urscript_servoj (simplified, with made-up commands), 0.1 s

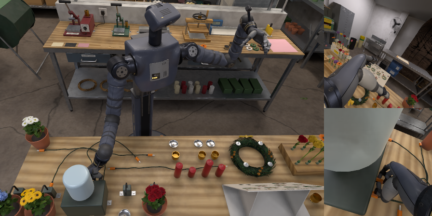R joints 9 14 25 100 -16 -100 97, 435 -521 43, 38 4 -92, -49 -84 -24, 1, tips 15 37 105, 18 61 109, 6 45 63, -10 44 56, -22 42 51. L joints 29 66 45 118 94 -89 72, 381 381 607, 48 -78 -40, -88 -44 -20, 96, tips 15 12 123, 21 -106 124, 4 -106 125, -13 -107 122, -28 -104 102. Torso joints 796. Base. Camera 994 -513 1114, -60 38 -71, 48 88 7
right: servoj([0.1548, 0.2529, 0.4341, 1.7419, -0.2804, -1.7507, 1.6918])
right: rq_move(252)
right: set_thumb([0.015, 0.037, 0.105])
right: set_index([0.018, 0.061, 0.109])
right: set_middle([0.006, 0.045, 0.063])
right: set_ring([-0.010, 0.044, 0.056])
right: set_little([-0.022, 0.042, 0.051])
left: servoj([0.5123, 1.1492, 0.7858, 2.0670, 1.6458, -1.5467, 1.2596])
left: rq_move(0)
left: set_thumb([0.015, 0.012, 0.123])
left: set_index([0.021, -0.106, 0.124])
left: set_middle([0.004, -0.106, 0.125])
left: set_ring([-0.013, -0.107, 0.122])
left: set_little([-0.028, -0.104, 0.102])
set_torso([0.796])
set_base([0.000, 0.000, 0.0000])

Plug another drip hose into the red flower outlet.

right: servoj([0.1858, 0.2563, 0.4147, 1.7145, -0.2861, -1.7426, 1.6956])
right: rq_move(255)
right: set_thumb([0.021, 0.059, 0.089])
right: set_index([0.024, 0.034, 0.089])
right: set_ring([-0.010, 0.044, 0.055])
left: servoj([0.5128, 1.1504, 0.7844, 2.0663, 1.6461, -1.5458, 1.2601])
set_base([0.000, 0.000, 0.0004])
